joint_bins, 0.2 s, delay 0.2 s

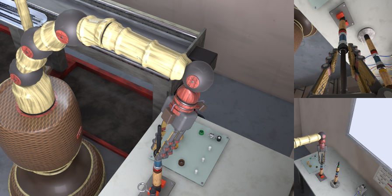R joints 20 32 10 52 -20 96 117, 628 -316 257, -29 -26 -92, 68 -73 -1, 28. Torso joints 17. Camera 707 -913 1166, -13 65 -75, 98 20 0

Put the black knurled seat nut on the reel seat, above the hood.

130 135 125 120 133 137 145 81 128
